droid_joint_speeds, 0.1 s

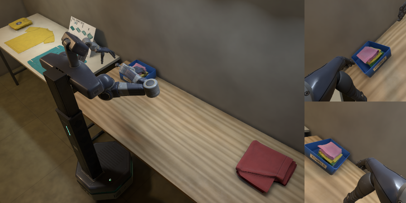R joints 54 99 -88 130 53 -69 82, 436 -118 1031, 16 11 -98, 98 10 17, 96, tips 15 -13 123, 21 106 124, 4 106 125, -13 106 122, -28 104 103. L joints 50 47 -37 120 51 -106 10, 448 224 1042, 6 -10 -99, -96 28 -8, 96, tips 15 12 123, 21 -104 125, 4 -106 125, -13 -107 122, -28 -102 104. Torso joints 572. Base. Camera -627 -1324 2305, 51 51 -69, 66 -75 -6

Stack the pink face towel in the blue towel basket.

[0.08, 0.01, 0.02, 0.07, 0.03, -0.04, 0.04, 0.00, 0.000, 0.000, 0.000, 0.000, 0.000, 0.000, 0.000, 0.000, 0.000, 0.000, 0.000, 0.000, 0.000, 0.000, 0.000, 0.12, 0.04, -0.08, 0.13, 0.06, -0.05, 0.14, 0.00, 0.000, 0.000, 0.000, 0.000, 0.000, 0.000, 0.000, 0.000, 0.000, 0.000, 0.000, 0.000, 0.000, 0.000, 0.000, -0.002, 0.000, 0.000, 0.00]
